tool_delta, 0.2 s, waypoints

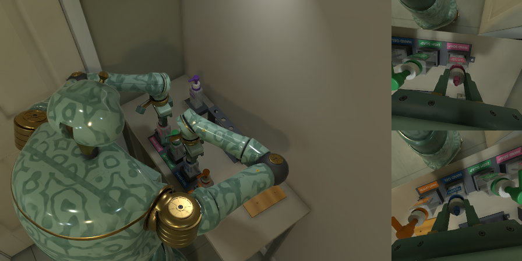R -23 1059 623, 0 100 1, -44 -1 90, 31. L -137 1059 789, -1 100 0, -45 -1 89, 31. Base. Camera 2025, 0 82 57, 100 1 0

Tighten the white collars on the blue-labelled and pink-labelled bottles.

R500500502500500630488 L500500500500499630488 B500500500
